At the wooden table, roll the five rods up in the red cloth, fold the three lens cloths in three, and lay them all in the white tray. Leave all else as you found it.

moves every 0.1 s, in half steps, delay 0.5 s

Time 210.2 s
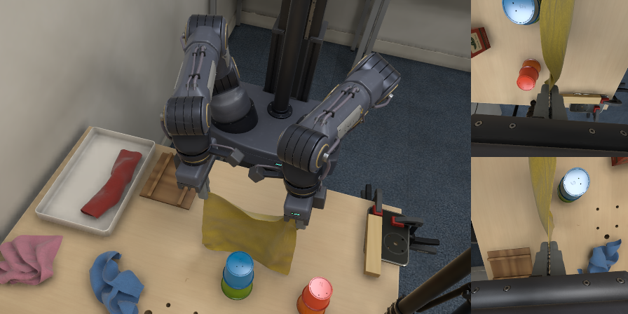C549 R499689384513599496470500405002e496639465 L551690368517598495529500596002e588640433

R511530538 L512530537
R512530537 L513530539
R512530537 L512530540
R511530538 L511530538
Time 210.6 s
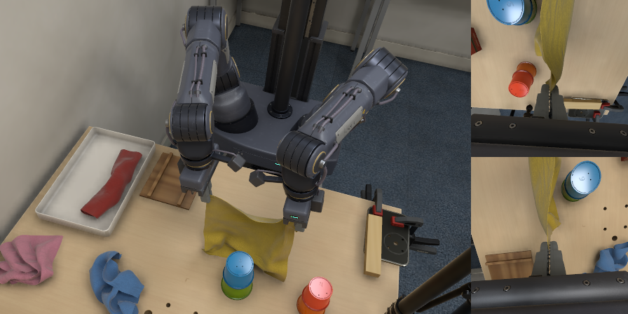C549 R501697389513599496470500405002e495635471 L553697373517598495530500596002e593636438

R511530538e504488523 L511530535
R511530538 L512532537
R513532539 L512532537
R511530538 L511530538
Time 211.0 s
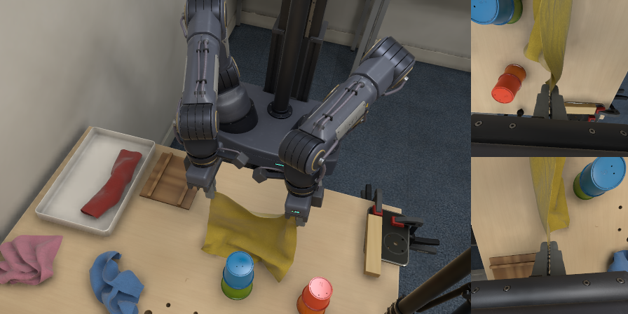C549 R503704397513599496470500405002e494632477 L555704381516598495529500596002e597634443

R511530538 L511530538
R511530538 L511530538
R512532537 L512530537
R512532537 L512530537
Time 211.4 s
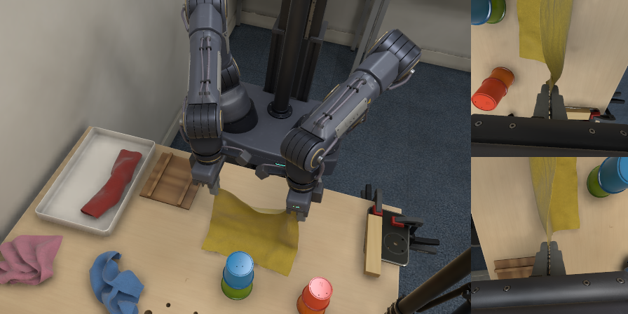C549 R505710404513599496470500405002e495629482 L557711388516598495530500596002e601632446

R512530537 L512530537
R511530538 L510530536
R511530538 L511532538
R511530538 L511532538
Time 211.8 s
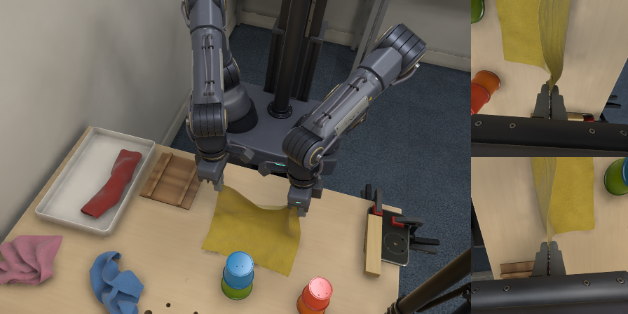C549 R507717412513599496470500405002e494628486 L560717395516599495529500596002e603630449

R511532538 L512530537
R511530535 L511528535
R511530535 L511530535
R509524532 L509526532
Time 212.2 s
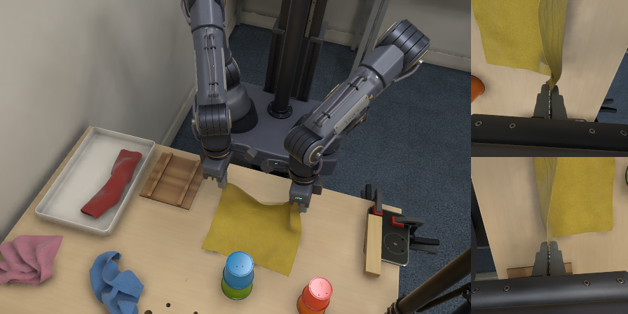C549 R510724419513599496470500405002e493627489 L562724403516598495529500596002e605629451

R508524530 L508524530
R508520525 L508520525
R508518521 L508516521
R506514518 L506514518
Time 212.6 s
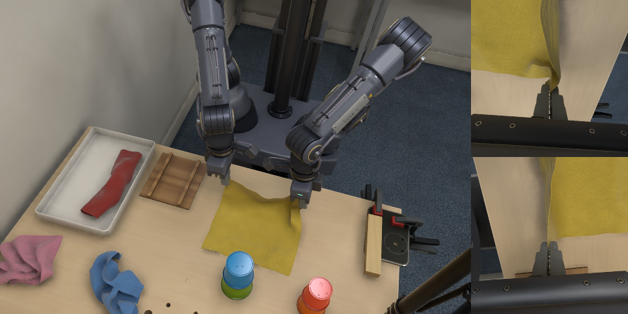C549 R512731426513599496470500405002e493626491 L564731410516598495529500596002e606629453

R505510516 L504510514
R504506511 L502508511
R502504508 L502504508
hold
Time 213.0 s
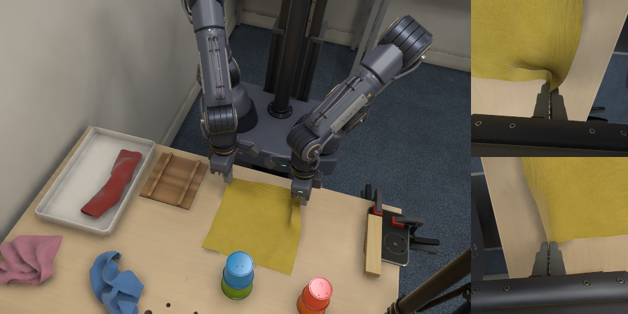C549 R514736432513599496470500405002e493626492 L566736416516599495529500596002e606629453

hold
hold
hold
R500498500503500498500 L500498500503500498500
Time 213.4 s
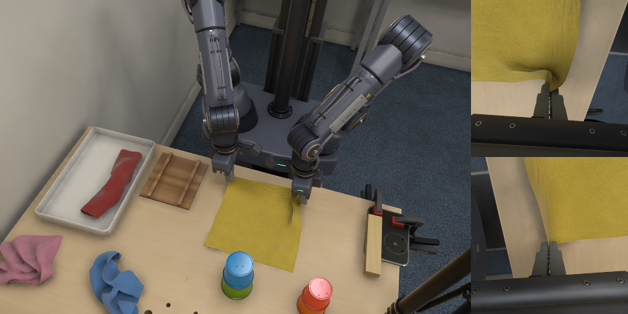C549 R515738434513599496470500405002e493626492 L567738418516599495529500596002e606629453

R498496497508500498500 L501494497506500499500
R498492492512500497500 L502492492512500497500
R496488489516500495500 L504488486517500497500
R494486482518500494500e509510467 L503486482520498495500
R491484477519500493500 L501484478519498496500
R492486475520500495500 L499486475519498496500
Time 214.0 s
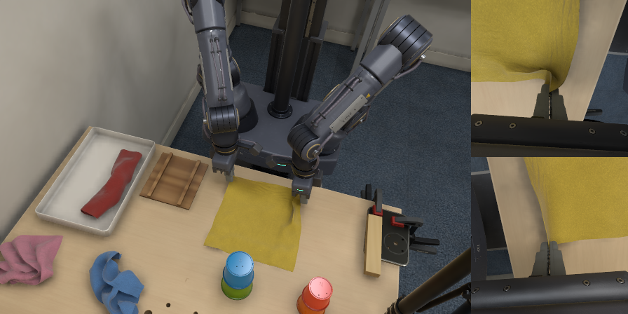C549 R515738434514599498470503405002e493626491 L567738418517598497530498596002e606629453

R490488471520500495500 L497488472519500496500
R489494469519500496500 L493494469520500495500
R489498469518500494500 L490498471521500497500
R492502470519500493500 L489502469520498498500
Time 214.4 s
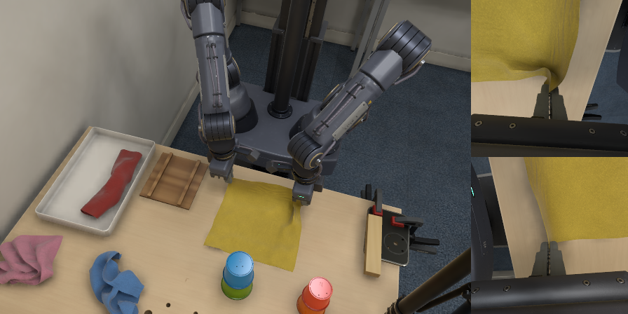C549 R514736431517598509470513406002e494628485 L567736415519598509529486595002e604631448

R492504470519498493500 L491504468519498496500
R490508471519498496500 L490510471519500496500
R490512471519500496500 L491514473519500496500
R491518473520500495500 L492516475519500496500
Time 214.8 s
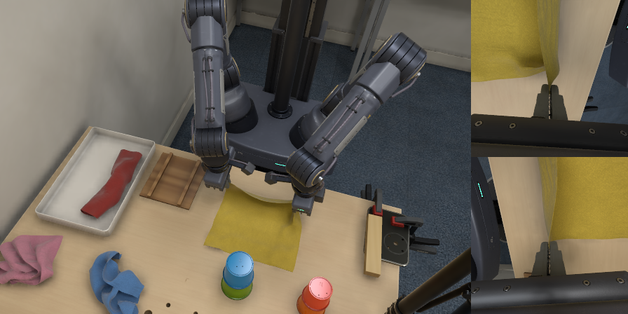C549 R511734425520595523471528408002e495633474 L566734408522595523528472592002e600635439

R493520476519500493500 L493518476520498495500
R493520481518500494500 L493520481520498495500
R494518485518500494500 L495518484519500496500
R496516489519500496500 L496516489519500496500
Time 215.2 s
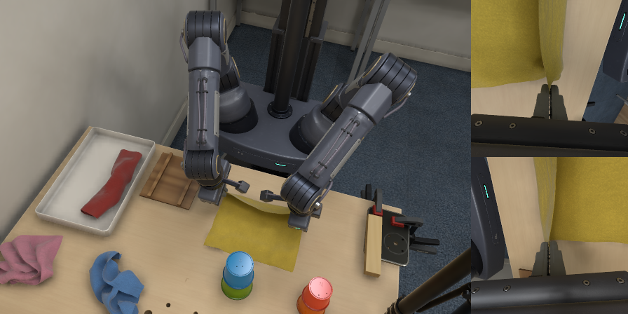C549 R509735417523590537473543414002e495641462 L564736401524590537526457586002e594643430

R498514492518500494500 L496514493517500497500
R499510494514500496500 L498510497512500497500
R498506497508500498500 L501504497509500499500
L500500500
